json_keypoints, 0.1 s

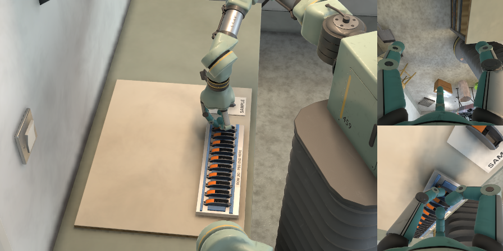R 275 -401 872, 1 0 -100, -91 40 -1, 12, tips 0 4 144, 16 10 109, -16 10 108. L 522 292 1106, 0 0 -100, 0 -100 0, 142, tips 0 82 147, 71 -41 147, -71 -41 147. Base. Camera 722 750 2113, -21 -67 -71, -95 31 -1
{"right": {"points": [274.2, -400.3, 992.2, 289.4, -407.1, 872.3, 260.6, -394.3, 872.0], "thumb": [0.0, 3.5, 143.9], "index": [16.4, 9.5, 108.7], "middle": [-16.2, 9.8, 108.3]}, "left": {"points": [522.2, 292.2, 1225.7, 522.0, 211.1, 1105.7, 522.0, 373.2, 1105.7], "thumb": [0.0, 82.0, 146.6], "index": [71.1, -41.0, 146.5], "middle": [-71.1, -41.0, 146.5]}, "base": [0.0, 0.0, 0.000]}

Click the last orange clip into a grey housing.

{"right": {"points": [271.8, -399.5, 985.7, 285.5, -405.5, 865.7, 258.1, -393.3, 865.8], "thumb": [0.0, -1.8, 147.7], "index": [16.0, 8.9, 108.9], "middle": [-16.3, 9.9, 108.8]}, "left": {"points": [522.3, 292.1, 1225.7, 522.1, 210.9, 1105.8, 522.1, 373.0, 1105.6]}, "base": [-0.2, 0.1, 0.000]}
